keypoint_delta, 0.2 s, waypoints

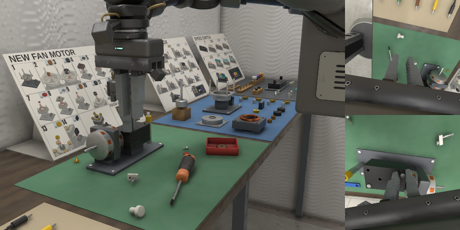R -110 252 823, 0 100 0, -16 0 -99, 15. L -73 150 582, 0 100 0, -85 0 52, 18. Base. Camera 345, 0 26 96, 100 1 0

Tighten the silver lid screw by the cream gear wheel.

R500499500483500498516500501 L500500500 B500500500
